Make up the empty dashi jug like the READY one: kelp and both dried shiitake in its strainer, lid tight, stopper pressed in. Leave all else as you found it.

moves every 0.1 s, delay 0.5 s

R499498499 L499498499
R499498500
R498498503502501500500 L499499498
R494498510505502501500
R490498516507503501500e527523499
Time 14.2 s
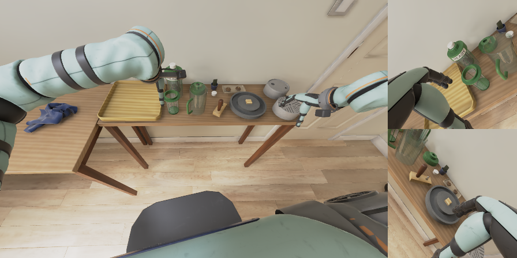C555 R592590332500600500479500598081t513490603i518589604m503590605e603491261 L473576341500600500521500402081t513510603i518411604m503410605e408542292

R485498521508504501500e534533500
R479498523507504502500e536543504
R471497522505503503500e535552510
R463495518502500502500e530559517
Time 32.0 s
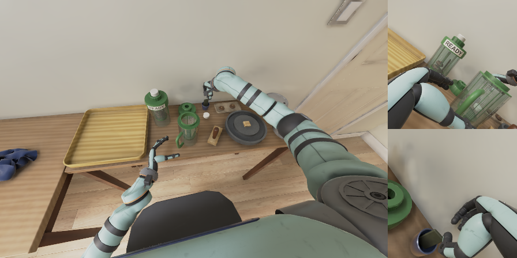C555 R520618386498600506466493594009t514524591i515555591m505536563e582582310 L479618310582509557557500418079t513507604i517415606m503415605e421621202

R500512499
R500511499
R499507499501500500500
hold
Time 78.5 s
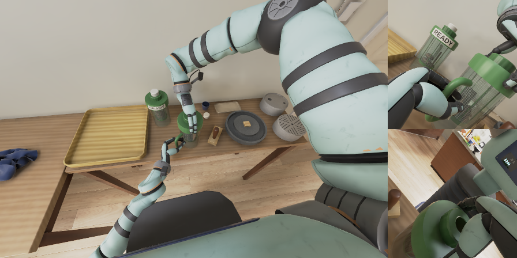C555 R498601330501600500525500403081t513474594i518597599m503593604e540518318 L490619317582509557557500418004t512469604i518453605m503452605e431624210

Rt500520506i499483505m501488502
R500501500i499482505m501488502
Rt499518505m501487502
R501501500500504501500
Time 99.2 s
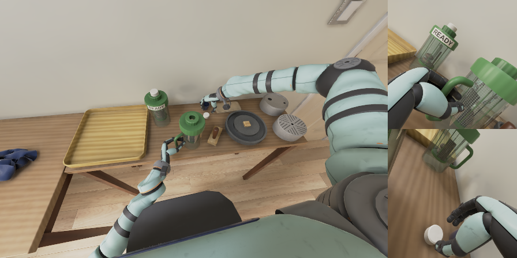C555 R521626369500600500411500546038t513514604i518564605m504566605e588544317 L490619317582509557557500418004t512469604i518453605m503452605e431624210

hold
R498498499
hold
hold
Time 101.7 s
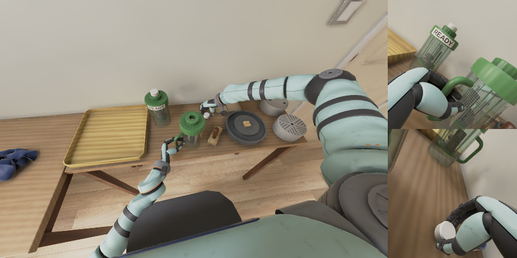C555 R520635368500600500411500546030t513518604i518560605m504560605e586551318 L490619317582509557557500418004t512469604i518453605m503452605e431624210

R495452488i499490498e505465496
R492451484e505462493
R490453480e504464492
R488455476e502467491
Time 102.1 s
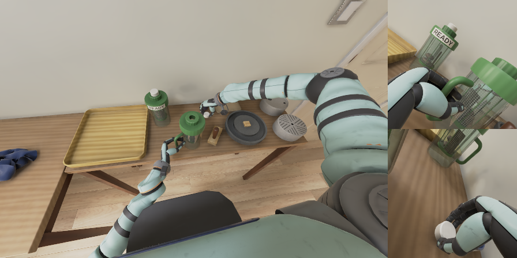C555 R520631368500600500411500546027t513519604i518559605m504559605e588546317 L490619317582509557557500418004t512469604i518453605m503452605e431624210

R486458472e502470490
R485461469e500469489
R484464467e498471489
R482466464e496474490
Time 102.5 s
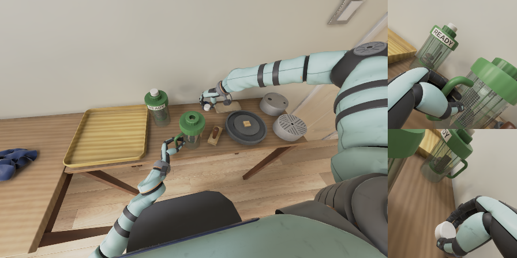C555 R518611363500600501411500546027t513519604i517559605m503559605e590530314 L490619317582509557557500418004t512469604i518453605m503452605e431624210

R480472461e494476491
R480480459e490478493
R481489461e488483496
R485500471e489492501
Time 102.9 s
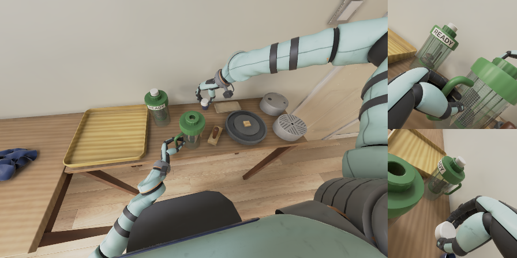C555 R512593351500600501411500546027t513519604i517559605m503559605e591516309 L490619317582509557557500418004t512469604i518453605m503452605e431624210

R491508482e492500505
R496506491e496502504
Re499501501
hold
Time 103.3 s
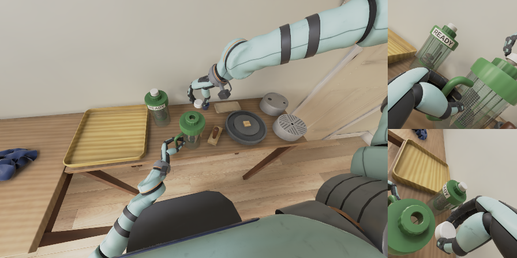C555 R504583335500600501411500546027t513519604i517559605m503559605e587506306 L490619317582509557557500418004t512469604i518453605m503452605e431624211

hold
R500499499
R499501499
R499503499
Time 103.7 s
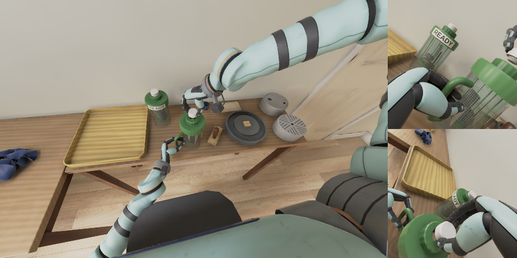C555 R500585328500600500411500546027t513519604i517559605m503559605e585506307 L490619317582509557557500418004t512469604i518453605m503452605e431625211

R499504499
R500503499
R500503499
R500504498
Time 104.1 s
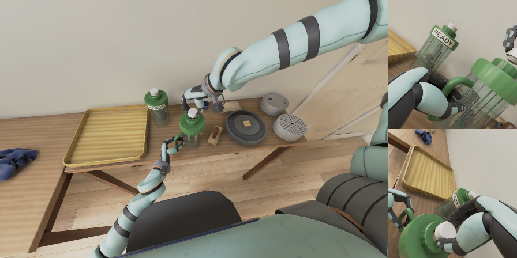C555 R501585328500600500411500546027t513519604i517559605m503559605e585506307 L490619317582509557557500418004t512469604i518453605m503452605e431624211

R500504498
R500503499
hold
hold
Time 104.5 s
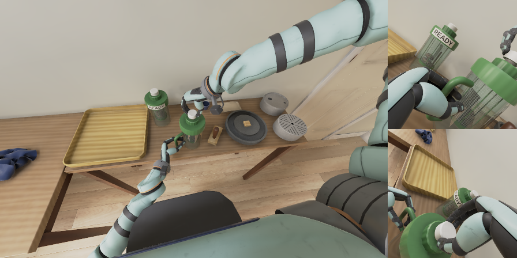C555 R500587328500600500411500546027t513519604i517559605m503559605e584507308 L490619317582509557557500418004t512469604i518453605m503452605e431624211

R500501499t501519495i500488496m500493498
R500504499t502527491i500482494m500490497
R500507499t502528490
R500508499t503529490
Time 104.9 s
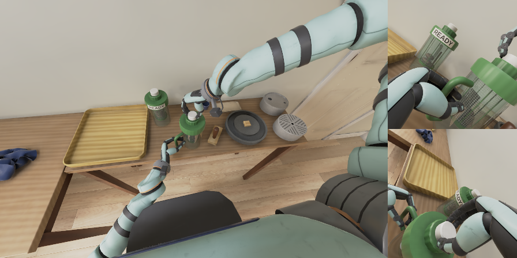C555 R500589328500600500411500546027t513519604i517559605m503559605e584508309 L490619317582509557557500418004t512469604i518453605m503452605e430624211

R500508499
R500509499
R500510499
hold
R500511500
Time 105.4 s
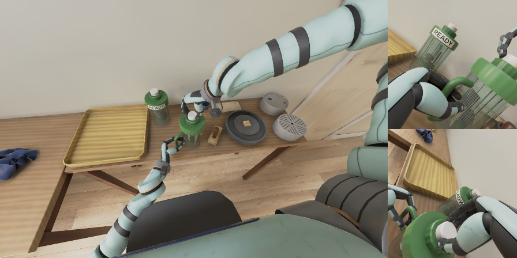C555 R500590329500600500411500546026t511519604i518557605m503558605e584509310 L490619318582509557557500418004t512469604i518453605m503452605e430624211

hold
hold
hold
hold
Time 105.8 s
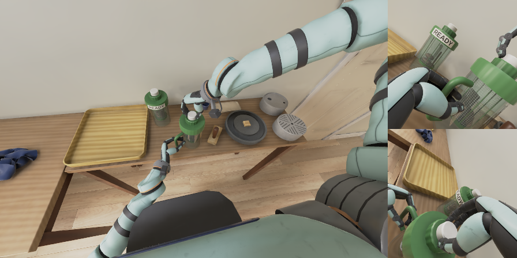C555 R500590329500600501411499546026t511520604i518557605m503558605e584510310 L490619318582509557557500418004t512469604i518453605m503452605e430624212

hold
R501504500t502515496i499491498m501495499 Lt500506500i500493500m500495500
R501499500t500500499i500499500m500499500 Lt500511500i500486499m500489500
R501498499t500499500i500501500m500501500 Lt500516500i500483500m500485500
R501499499t500499500i500501500m500502500 Lt500518500i500483500m500483500
Rt500499500i500502500m500502500 Lt500519500i500483500m500482500
Rt500498500i500503500m500503500
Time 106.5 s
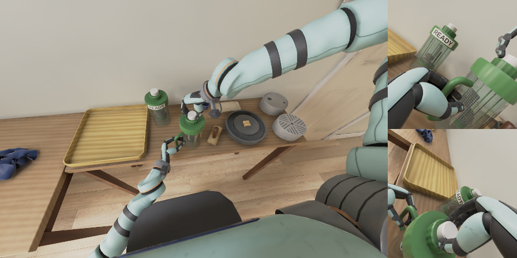C555 R500590329500600501411500546026t511519604i518557604m503558604e584509310 L490619318582509557557500418004t512469604i518453605m503452605e430624212

Rt500492500i500510500m500508500
R500497499t501487500i499517500m500513500 L498499499i500498500
R500486499i499513500m501512500 L492498494
R500476499t501493500m501508500 L485497488
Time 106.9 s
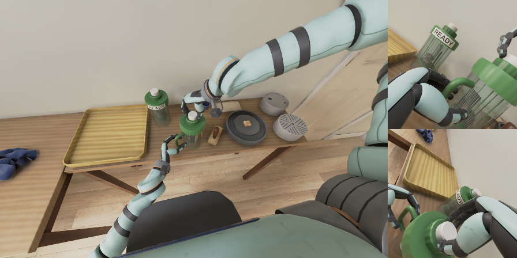C555 R500590328500600500411500546031t512516604i519559605m503560605e585509309 L490618317582509557557500418040t512486605i518433605m503435605e431624210

R504475496 L480497485
R511479493 L479497485
R523488489 L479497485
R534496485 L480497485
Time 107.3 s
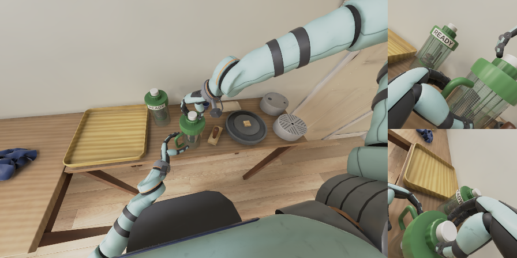C555 R500589328500600500411500546051t512508604i518572605m503570605e585507308 L489618317582509557557500418060t512497605i518424605m503425605e429624209

R540500482e539508474 L481497486
R542501481e540511470 L483497487
R537501483 L490497492
R529500486 L497498497
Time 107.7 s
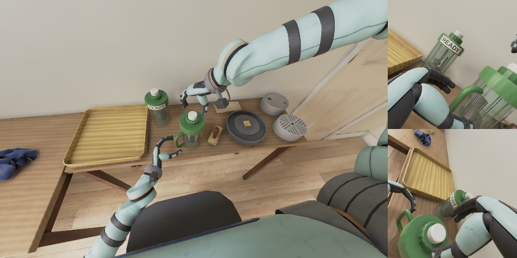C555 R504579327500600500411500546060t513503604i518576605m504575605e592504302 L481617311582509556557500418060t512497604i518424605m503425605e422621203

R516500492
hold
hold
hold
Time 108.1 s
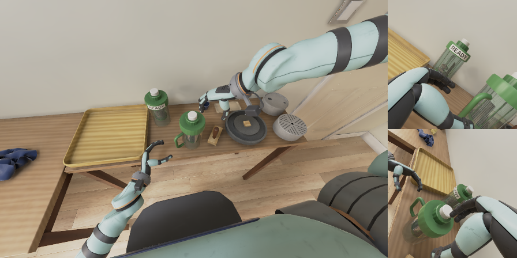C555 R521580320500600501411499546060t513503604i518576605m504575605e609509289 L472617306582509556557500418060t512497604i518424605m503425605e416618197

hold
hold
hold
hold
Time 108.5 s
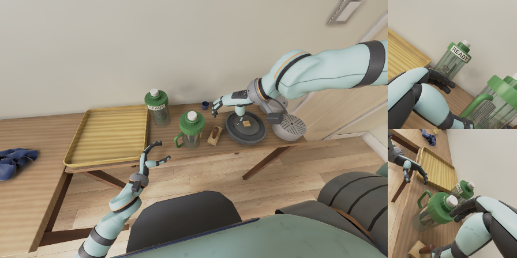C555 R527580317500600500411500546060t513503604i518576605m504575605e613512285 L472617306582509556557500418060t512497604i518424605m503425605e416618197

hold
hold
hold
hold
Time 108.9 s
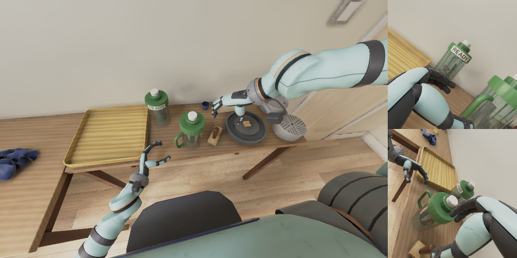C555 R527580317500600500411500546060t513503604i518576605m504575605e613512285 L472617306582509557557500418060t512497604i518424605m503425605e417618197

hold
hold
hold
hold
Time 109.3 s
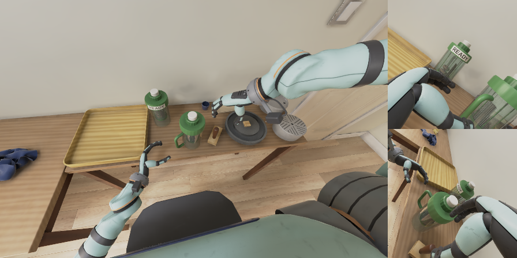C555 R527580317500600500411500546060t513503604i518576605m504575605e613512285 L472617306582509557557500418060t512497604i518424605m503425605e417618197

hold
hold
hold
hold
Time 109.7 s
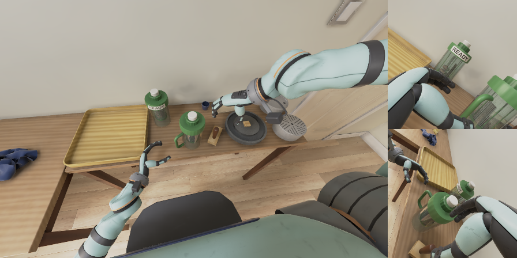C555 R527580317500600500411500546060t513503604i518576605m504575605e613512285 L472617306582509557557500418060t512497604i518424605m503425605e417618197

done
